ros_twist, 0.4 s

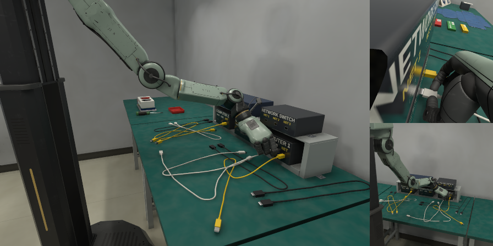R 774 -108 840, 41 4 -91, 10 -100 0, 1, tips 20 43 128, 24 71 131, 8 55 75, -13 51 68. Base. Camera 393 -837 1211, 6 95 -30, 100 -7 -2

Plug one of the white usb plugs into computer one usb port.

twist: {linear: {x: 0.016, y: 0.004, z: 0.002}, angular: {x: 0.00, y: 0.00, z: 0.00}}
gripper: {position: 0.000}
thumb: {thumb_x: -0.003, thumb_y: 0.001, thumb_z: -0.002}
index: {index_x: 0.000, index_y: 0.000, index_z: 0.000}
middle: {middle_x: 0.000, middle_y: 0.000, middle_z: 0.000}
ring: {ring_x: 0.000, ring_y: 0.000, ring_z: 0.000}
cmd_vel: {linear: {x: -0.001, y: 0.000}, angular: {z: -0.002}}
